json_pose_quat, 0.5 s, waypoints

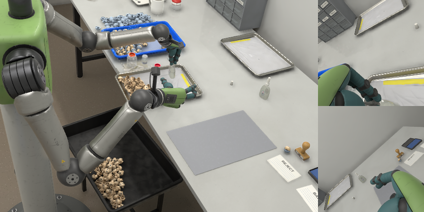R 565 -111 331, 35 89 -29, 91 -40 -12, 96, tips 15 -12 123, 24 105 124, 6 106 125, -10 40 67, -22 39 60. L 678 312 131, -1 1 -100, -80 -61 0, 5, tips 16 -33 126, 24 -50 126, 6 -55 127, -10 -43 56, -22 -42 51. Camera 161 -1213 1233, 22 72 -65, 97 -22 8
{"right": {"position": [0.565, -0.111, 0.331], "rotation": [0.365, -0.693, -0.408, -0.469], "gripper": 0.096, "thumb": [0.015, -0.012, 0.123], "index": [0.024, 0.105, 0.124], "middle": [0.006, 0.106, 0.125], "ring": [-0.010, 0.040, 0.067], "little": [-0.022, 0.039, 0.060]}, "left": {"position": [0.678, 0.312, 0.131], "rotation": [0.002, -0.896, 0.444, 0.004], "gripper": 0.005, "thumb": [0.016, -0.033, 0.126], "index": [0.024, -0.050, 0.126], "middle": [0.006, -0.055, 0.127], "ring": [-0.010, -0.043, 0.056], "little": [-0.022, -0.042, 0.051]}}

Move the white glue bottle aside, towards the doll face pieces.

{"right": {"index": [0.023, 0.106, 0.124], "ring": [-0.010, 0.040, 0.066], "little": [-0.021, 0.039, 0.059]}, "left": {"position": [0.678, 0.302, 0.094], "rotation": [0.001, -0.896, 0.444, 0.004], "gripper": 0.000, "thumb": [0.016, -0.047, 0.122], "index": [0.023, -0.044, 0.124], "middle": [0.006, -0.048, 0.123], "little": [-0.021, -0.042, 0.051]}}
